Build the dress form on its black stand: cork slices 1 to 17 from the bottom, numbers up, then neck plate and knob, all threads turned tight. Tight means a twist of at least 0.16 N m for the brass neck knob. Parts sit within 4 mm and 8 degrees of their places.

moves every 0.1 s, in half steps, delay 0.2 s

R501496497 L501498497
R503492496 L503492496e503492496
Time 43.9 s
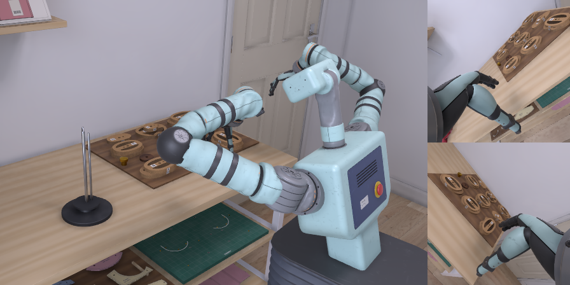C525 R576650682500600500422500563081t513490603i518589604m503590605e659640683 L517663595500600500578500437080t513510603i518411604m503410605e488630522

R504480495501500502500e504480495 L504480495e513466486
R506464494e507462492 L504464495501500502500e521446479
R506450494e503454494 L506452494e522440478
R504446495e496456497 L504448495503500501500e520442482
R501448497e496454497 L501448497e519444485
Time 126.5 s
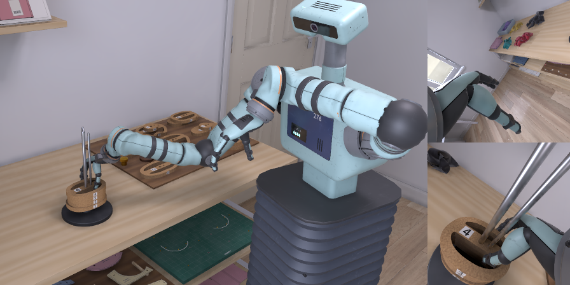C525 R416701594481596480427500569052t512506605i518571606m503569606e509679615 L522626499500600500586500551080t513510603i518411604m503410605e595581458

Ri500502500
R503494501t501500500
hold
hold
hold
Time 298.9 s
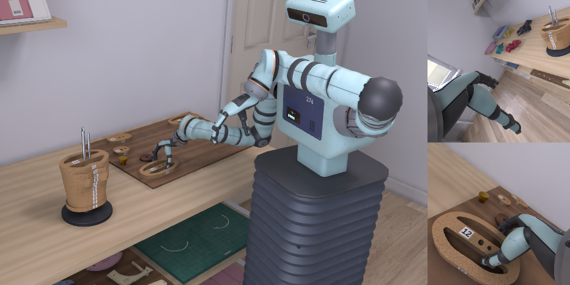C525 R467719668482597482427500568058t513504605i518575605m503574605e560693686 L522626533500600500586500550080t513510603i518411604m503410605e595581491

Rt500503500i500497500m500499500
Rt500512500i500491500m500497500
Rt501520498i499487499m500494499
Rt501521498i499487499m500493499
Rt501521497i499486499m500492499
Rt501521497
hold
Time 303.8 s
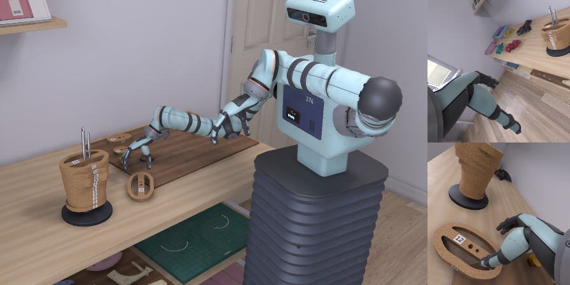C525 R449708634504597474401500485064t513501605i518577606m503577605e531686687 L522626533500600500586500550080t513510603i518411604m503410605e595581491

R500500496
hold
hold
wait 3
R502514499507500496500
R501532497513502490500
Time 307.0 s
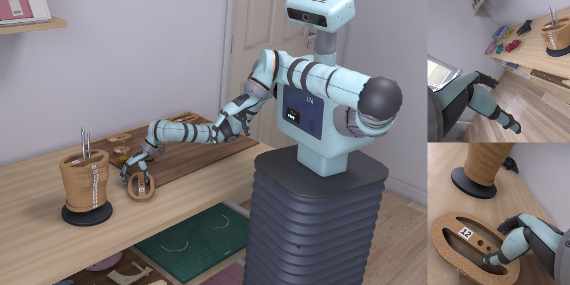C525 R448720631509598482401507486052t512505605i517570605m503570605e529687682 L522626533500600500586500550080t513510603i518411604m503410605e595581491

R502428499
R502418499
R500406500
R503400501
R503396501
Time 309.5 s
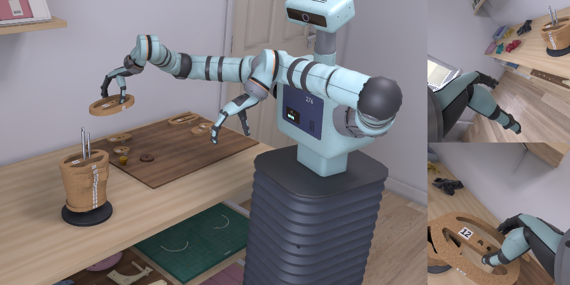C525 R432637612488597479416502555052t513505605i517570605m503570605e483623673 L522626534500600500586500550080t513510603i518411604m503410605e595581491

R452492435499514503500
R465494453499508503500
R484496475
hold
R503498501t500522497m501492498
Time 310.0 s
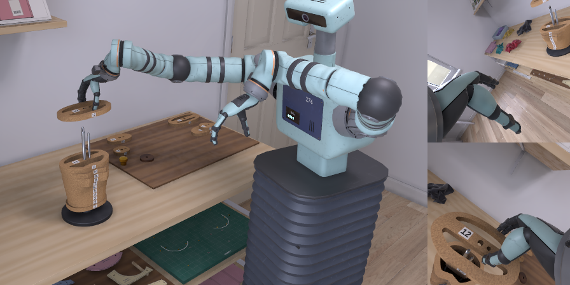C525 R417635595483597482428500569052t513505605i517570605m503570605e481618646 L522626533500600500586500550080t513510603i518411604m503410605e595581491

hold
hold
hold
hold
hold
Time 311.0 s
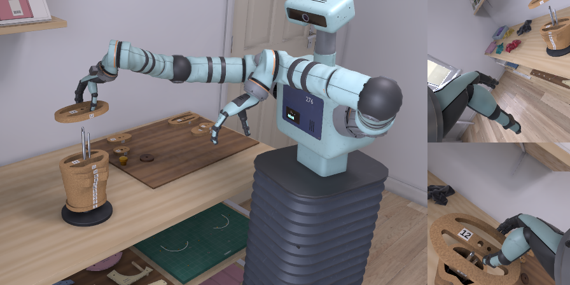C525 R416635594483597482427500569052t511505604i517570605m504569605e482618644 L522626533500600500586500550080t513510603i518411604m503410605e595581491

hold
hold
Rt502523498i500487499
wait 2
R504518503498502501500
R504538503
R502540503497502502500
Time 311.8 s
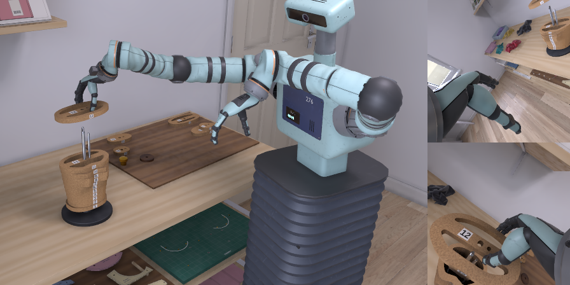C525 R416636594483597481428500569052t512505605i518570605m504570605e482618644 L522626533500600500586500550080t513510603i518411604m503410605e595581491

R502536503497502502500
R503526505t503522498
R504518503
R505514502
R505512502
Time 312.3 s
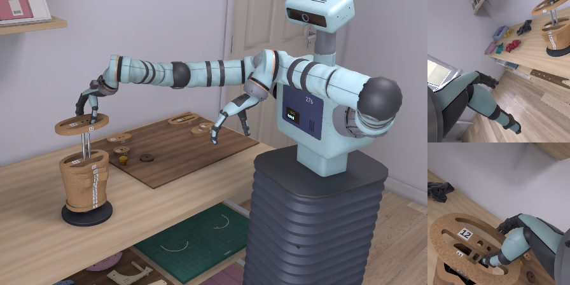C525 R416646595481596480429501570052t512505605i518570605m504570605e482624647 L522626533500600500586500550080t513510603i518411604m503410605e595581491

R504510503
R501508502
R501504502
R503502501
R502504499
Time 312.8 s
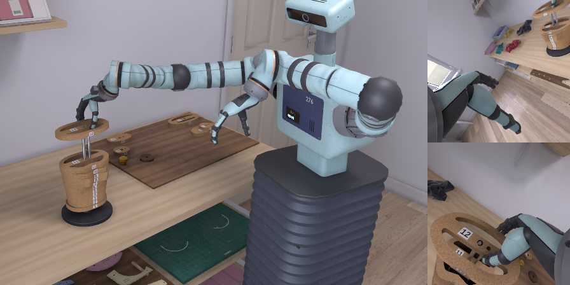C525 R416650595481596480429501570052t513505605i518570605m504569605e482626648 L522626533500600500586500550080t513510603i518411604m503410605e595581491

R502506499
hold
hold
hold
R503506501
R503516501
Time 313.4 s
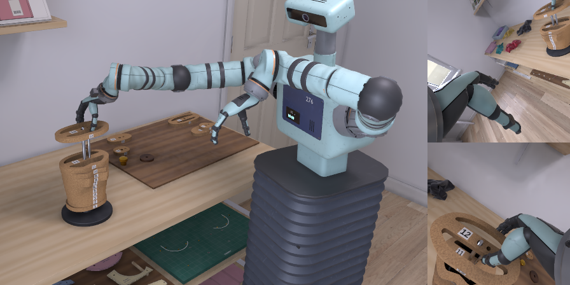C525 R416652594481596480429501570052t513505605i518570605m504569605e482627648 L522626533500600500586500550080t513510603i518411604m503410605e595581491

R503526501
R503536501
R503552501501498502500
R503564501
R501556502
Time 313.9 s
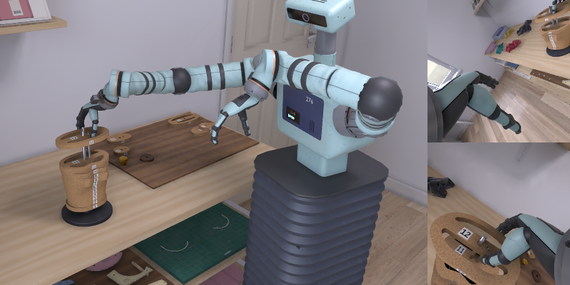C525 R416658594481596480429501570052t513505605i518570605m504569605e482630648 L522626533500600500586500550080t513510603i518411604m503410605e595581491

R501540502
R504526503
R503516501t501517499i499490499m500494499
R503508501t500506500i500496500m500498500
R503502501t500499500i500501500m500501500
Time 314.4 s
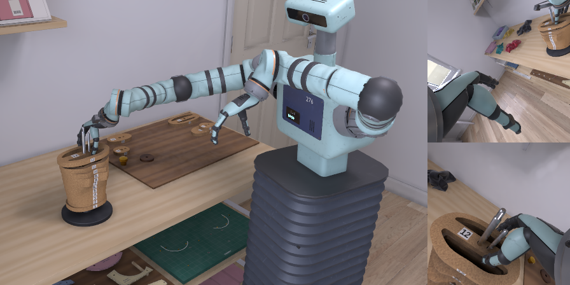C525 R416672594481596480428500569052t513505605i518570605m504569605e483637649 L522626533500600500586500550080t513510603i518411604m503410605e595581491

Rt500499500i500501500
R503498501t500499500i500502500m500502500
Rt500498500i500502500m500503500
Rt500496500i500506500m500506500
Ri500505500m500506500
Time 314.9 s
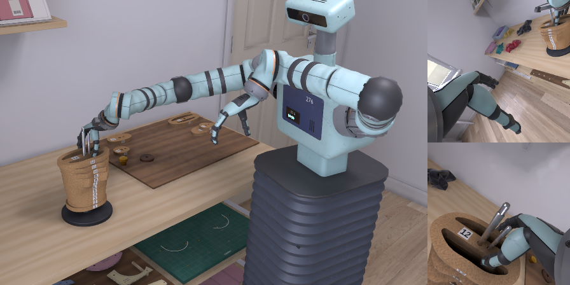C525 R416673594481596480428500569056t513503604i518572605m504571605e484637649 L522626533500600500586500550080t513510603i518411604m503410605e595581491

Rt500499500
Rt500501500e508520489
Rt500502500e516542480
Re519550473
Re522548469
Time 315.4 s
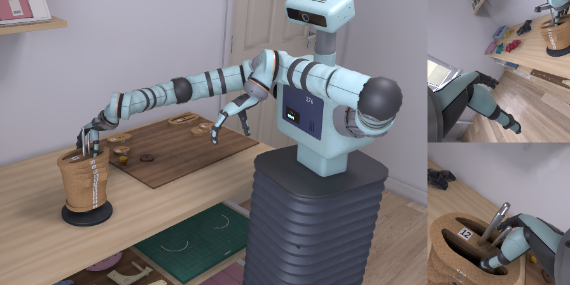C525 R416673594481596480428500569066t513499604i518577605m504578605e484639648 L522626533500600500586500550080t513510603i518411604m503410605e595581491

Re523542464
Re525536463
Re525530463
hold
hold
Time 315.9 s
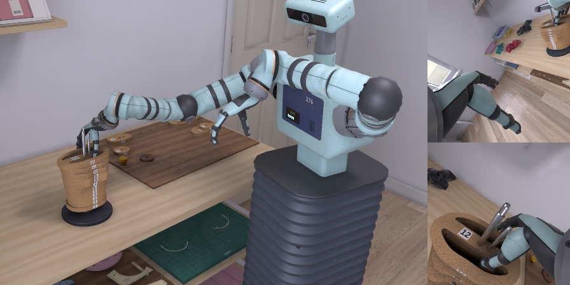C525 R416673594481596480428501569065t513501604i518578605m504578605e490652640 L522626533500600500586500550080t513510603i518411604m503410605e595581491

hold
R502478503
R506462506
R522464520
R541476537
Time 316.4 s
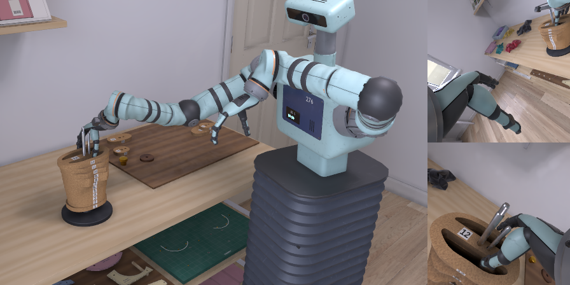C525 R416672594481596480428500569065t513501604i518578605m504578605e492653638 L522626533500600500586500550080t513510603i518411604m503410605e595581491

R556484556
R568488572
R569494583
R566500587t500503500i500498500m500497500
R559504590t500505500i500496500m500495500
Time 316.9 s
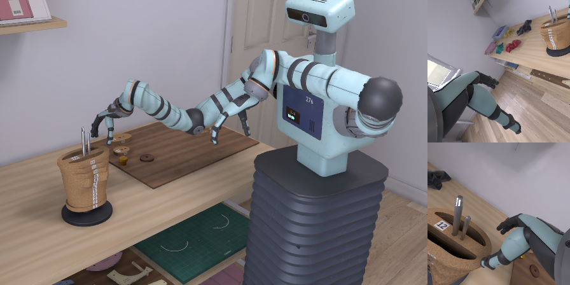C525 R427666606480596480428500569065t513501604i518578605m504578605e498665643 L522626533500600500586500550080t513510603i518411604m503410605e595581491

R552508593t500505500i500496500
R542514596t500504500i500498500m500499500e535538551
R537518599t500510500i500494500m500497500e532532567
R535520600t500502500i500499500m500499500e534528570
R533520601502502499500t500498500e538522573
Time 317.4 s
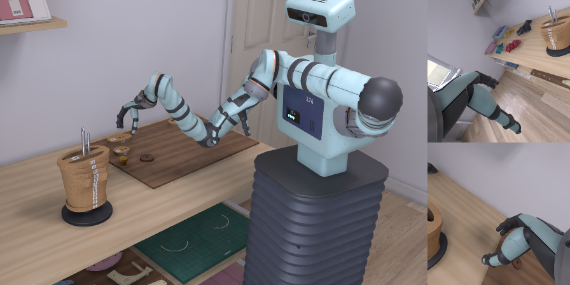C525 R442668631480596479428500569056t513506604i518574605m504573605e510680652 L522626533500600500586500550080t513510603i518411604m503410605e595581491

R533520601e541518578
R532520599e545512585
R532520599t500499500e550506589
R532518599e554498589
R531518597e559494586
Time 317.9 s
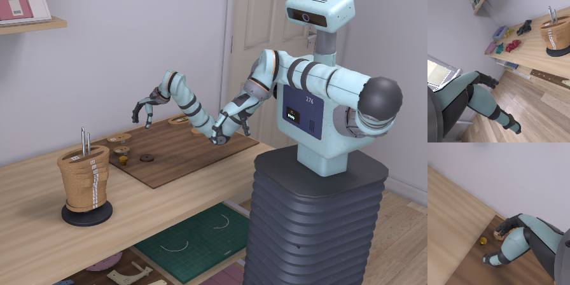C525 R450674658480596480428500570054t513506605i518572605m504572605e522686674 L522626533500600500586500550080t513510603i518411604m503410605e595581491

R532520599502502499500e564490579
R534520598e568488570
R534518598
R531518597
R531518597
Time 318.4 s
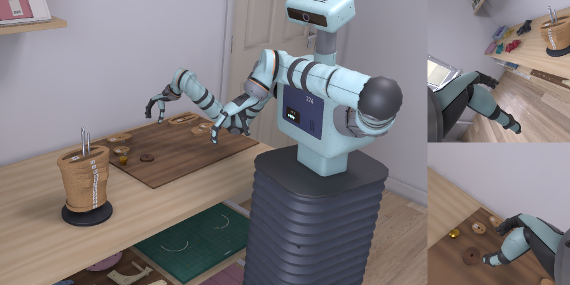C525 R459680686481596481429500570054t513506605i518573605m504572605e540684697 L522626534500600500586500550080t513510603i518411604m503410605e595581491

R531520597
R532520599
R534518598
R533520596502502499500
R534520598
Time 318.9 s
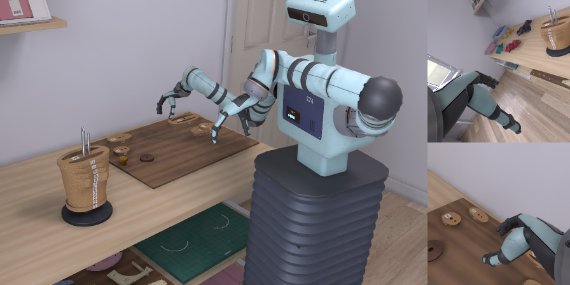C525 R467687713481596481429500570054t513506605i518573605m504572605e557680708 L522626534500600500586500550080t513510603i518411604m503410605e595581491

R534520598
R531520597
R531518597
R533518596
R533518596
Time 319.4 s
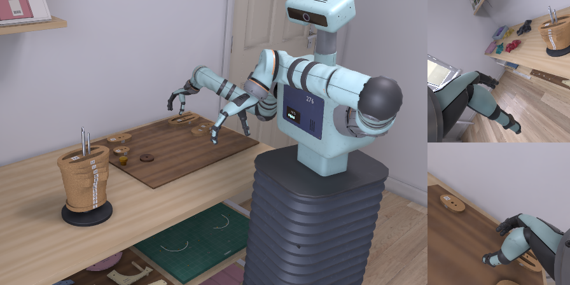C525 R475693740482596481429501571054t513506605i518573605m504572605e567675713 L522626534500600500586500550080t513510603i518411604m503410605e595581491

R531518597503502501500e494486515
R532520594e487486514
R528522583e485484515
R525524569e483486514
R518524552
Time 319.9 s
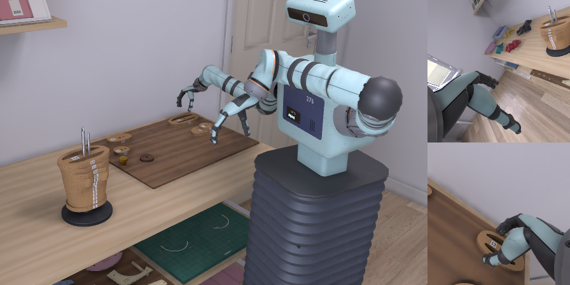C525 R484699767481596481430500571054t513506605i518573605m504572605e568670718 L522626534500600500586500550080t513510603i518411604m503410605e595581491

R511522537
R509522529
R511524524
R508514514
hold
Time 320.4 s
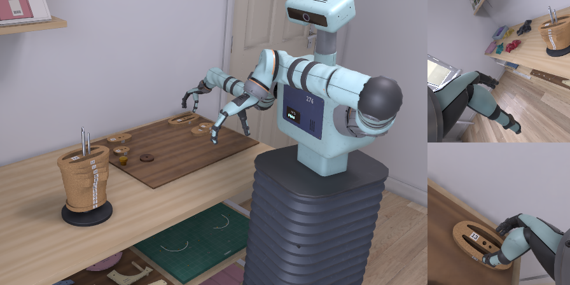C525 R488707781481596481430500571054t513506605i518573605m504572605e563667721 L522626534500600500586500550080t513510603i518411604m503410605e595581491

hold
hold
R502496499
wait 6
R502496499
hold
hold
R504518495
R506536494500498500500
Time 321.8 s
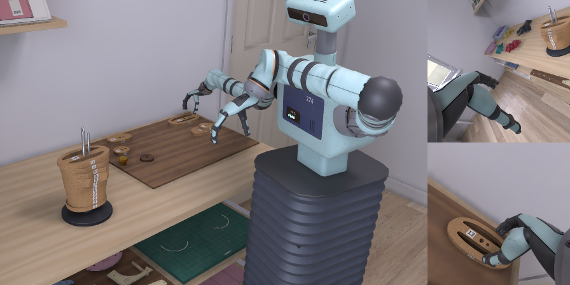C525 R489709783481597482430500571054t513506605i518573605m504572605e562667721 L522626534500600500586500550080t513510603i518411604m503410605e595581491

R507534496
R505526497500498500500t500502500i500498500m500499500
R503520498t500505500
R502516499t500501500
R502508499t500504500i500497500m500498500
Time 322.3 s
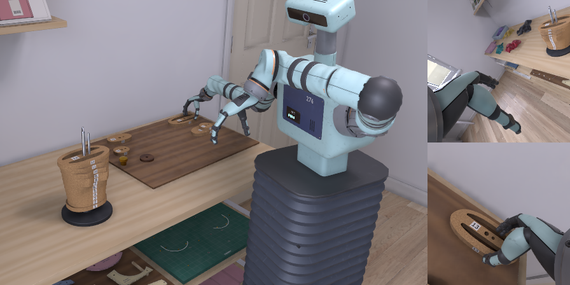C525 R489716782482597481429500570053t513506605i518572605m504572605e561669719 L522626534500600500586500550080t513510603i518411604m503410605e595581491

Rt500499500i500499500m500499500
Ri500501500
Rt500502500i500501500m500497500
Rt500505500m500495500
hold
Rt500501500m499500500
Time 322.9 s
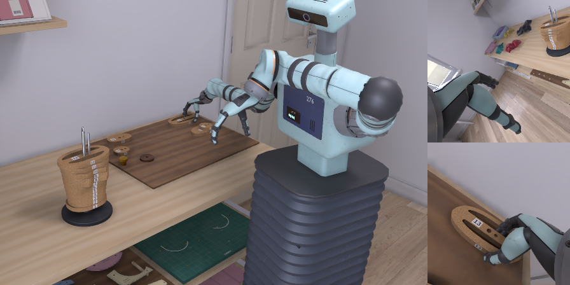C525 R489719782481597482429499570049t513509605i518571605m504571605e560670719 L522626534500600500586500550080t513510603i518411604m503410605e595581491

Rt500507499i500495500m500498500
Rt501515498i500490499m500495499
Rt501520496i499486498m500493499
hold
Rt502521496i499487498m500491499
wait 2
R503472501
R502446499
R501432493
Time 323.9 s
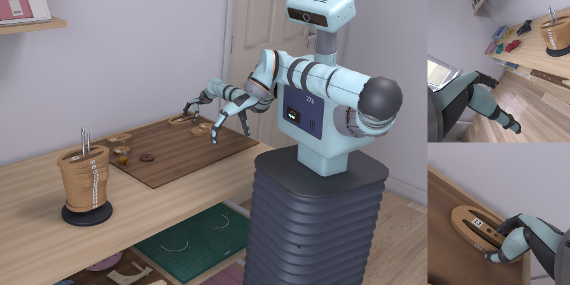C525 R489719782482597482429500570043t513513604i517568605m504568605e560670719 L522626534500600500586500550080t513510603i518411604m503410605e595581491

R496430481
R485438453e519506494
R474448425
R469454412
R467456408
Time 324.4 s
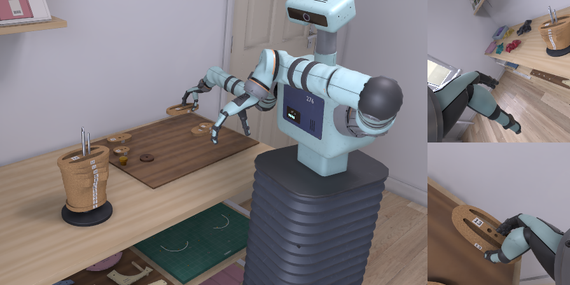C525 R487702775482597482429500570043t513513604i517568605m504568605e566668720 L522626534500600500586500550080t513510603i518411604m503410605e595581491

R466456407498498501500
R468456406
R469456407t500521495e489510492
R467456408
R466456407500498500500
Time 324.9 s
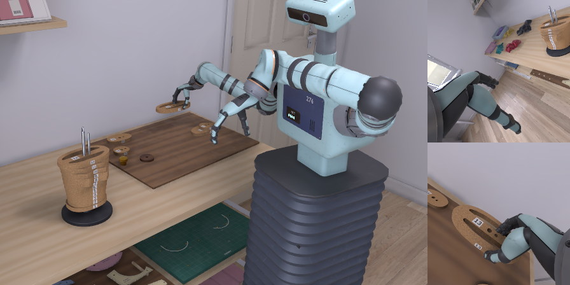C525 R478691750482597482429499570043t513513604i517568605m504568605e569671717 L522626534500600500586500550080t513510603i518411604m503410605e595581491

R468454406
R469454407498498501500
R467454408
R467454408e442492503
R470456409
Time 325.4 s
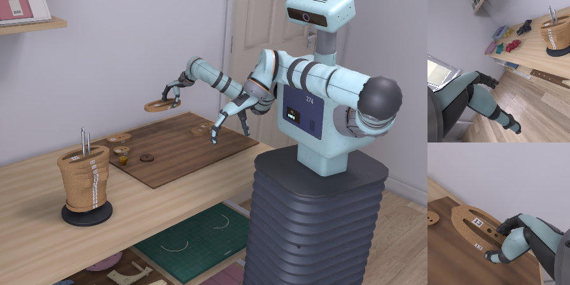C525 R469681728482597483428499570043t512513604i517568605m504568605e561671717 L522626534500600500586500550080t513510603i518411604m503410605e595581491

R469456407
R467454408
R468454410498498501500
R470454409
R470454409e415454492
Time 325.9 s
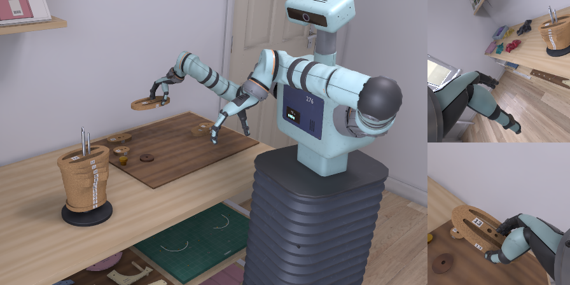C525 R459668700482597482428499569043t512513604i517568605m504568605e543666719 L522626534500600500586500550080t513510603i518411604m503410605e595581491

R469454407e413448487
R469454407
R469454407500498500500
R469454407
R469454407e422416463
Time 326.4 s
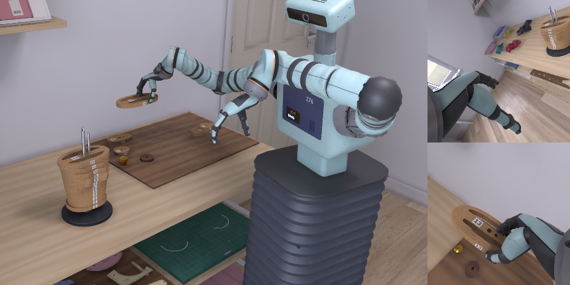C525 R449657675482597483428499569043t512513604i517568605m504568605e520652717 L522626534500600500586500550080t513510603i518411604m503410605e595581491

R470454409e428424453
R470454409e434436443
R469454407497498502500e437448432
R469454407e441452423
R470456405e446454420
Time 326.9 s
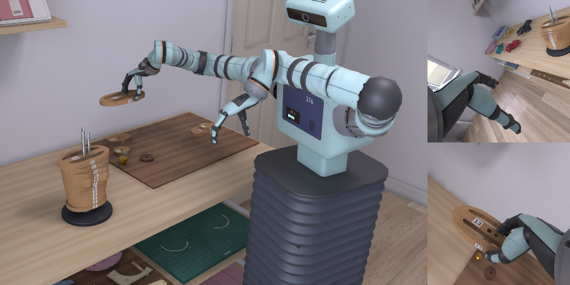C525 R440646650481597483427498569043t512513604i517568605m504568605e500630706 L522626534500600500586500550080t513510603i518411604m503410605e595581491

R469458403e452454414
R468464401e457466407
R467468399e464472403
R469476398e469484396
R468480397
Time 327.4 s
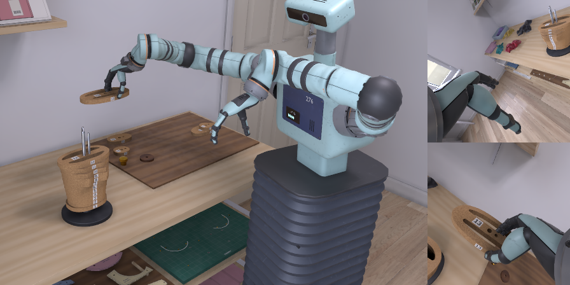C525 R430636624481597483427498569043t512513604i517568605m504568605e486617684 L522626534500600500586500550080t513510603i518411604m503410605e595581491

R468486397
R470490400
R475494413
R482496435
R493496463
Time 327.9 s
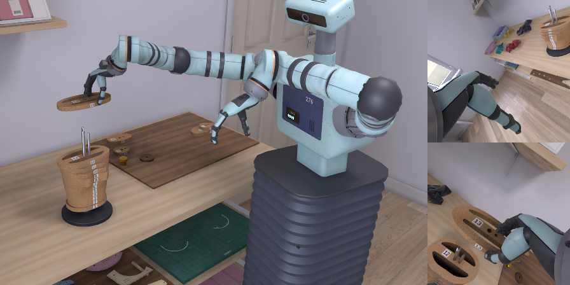C525 R420632598482597483427498569043t512513604i517568605m504568605e481614655 L522626533500600500586500550080t513510603i518411604m503410605e595581491

hold
hold
hold
hold
hold
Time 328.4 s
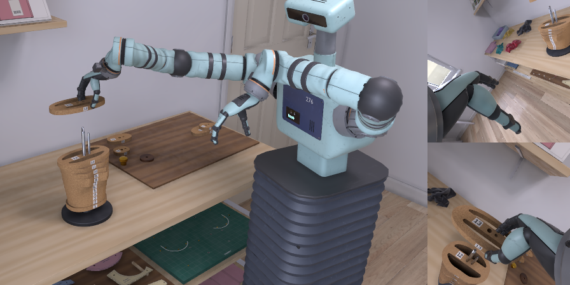C525 R418632592481597482427498568043t512513604i517568605m504568605e482613644 L522626533500600500586500550080t513510603i518411604m503410605e595581491

Rt502521496i501487498m500491497
R504498500
hold
hold
hold
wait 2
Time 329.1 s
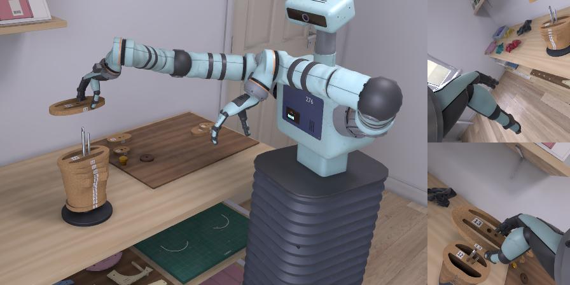C525 R419632591481597482427498568043t513512604i518568605m504568605e482613644 L522626533500600500586500550080t513510603i518411604m503410605e595581491

hold
hold
hold
R503496505
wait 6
R510516494
R518536488502498499500
R518546488
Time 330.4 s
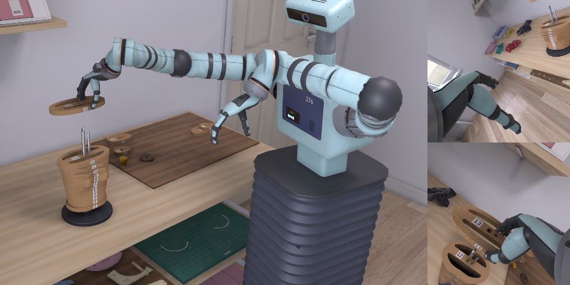C525 R419632591481596482427498568043t513512604i518568605m504568605e482613645 L522626533500600500586500550080t513510603i518411604m503410605e595581491

R517546490
R511536496
R504524500
R504516503
R504512503
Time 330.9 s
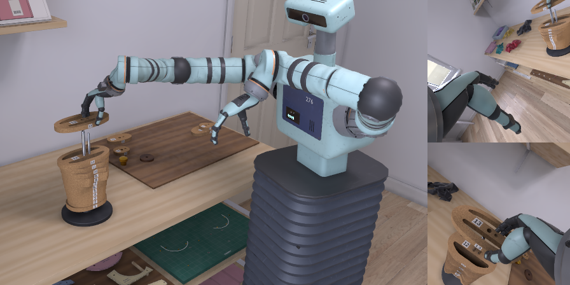C525 R422644589482597483426498567043t513512604i518568605m504568605e482619645 L522626533500600500586500550080t513510603i518411604m503410605e595581491

R504512503
R504512503
R502508503
R501506502
R503504501
